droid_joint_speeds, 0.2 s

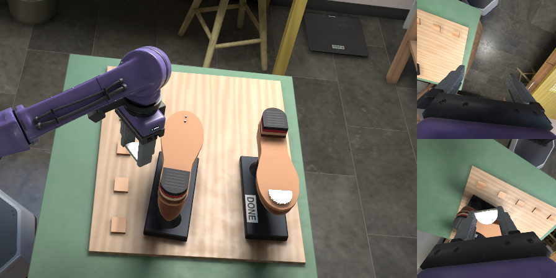R joints 153 58 46 85 69 134 122, 475 -403 224, -1 0 -100, -46 89 1, 48. L joints 144 1 22 32 45 -149 72, 556 187 354, 0 0 -100, 0 100 0, 94. Torso joints 653. Base. Camera 324 -1273 1250, 21 64 -74, 98 -16 14

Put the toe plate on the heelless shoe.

[-0.45, -0.62, 0.25, -0.56, 0.32, -0.16, -0.52, 0.62, 0.00, 0.00, 0.00, -0.01, 0.01, -0.01, 0.01, 0.00, 0.000, 0.000, 0.000, 0.00]
